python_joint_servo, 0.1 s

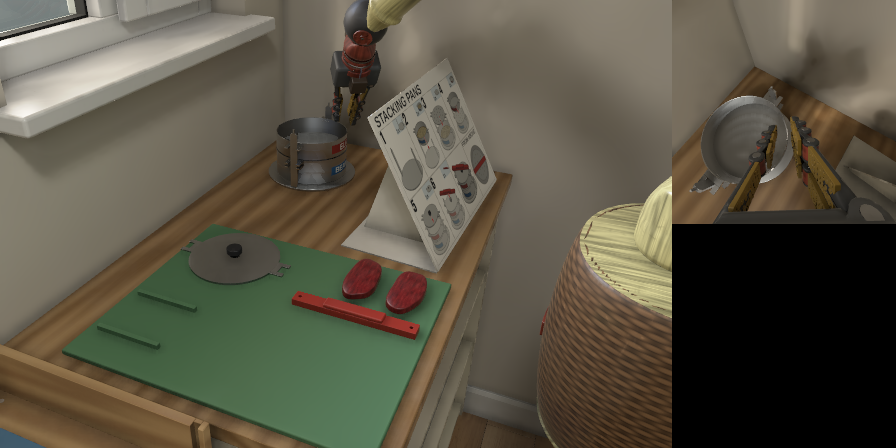R joints 14 17 50 64 136 -27 70, 745 -269 146, 37 -42 -83, -74 -67 1, 22. Torso joints 223. Base. Camera 119 876 626, 42 -75 -51, -87 -50 2
arm.servo_j([0.244, 0.288, 0.877, 1.117, 2.365, -0.473, 1.227])
arm.gripper.move(0.022)
torso.move(0.223)
base.move(0.000, 0.000, 0.000)

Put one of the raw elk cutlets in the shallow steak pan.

arm.servo_j([0.188, 0.232, 0.857, 1.132, 2.415, -0.581, 1.257])
arm.gripper.move(0.062)
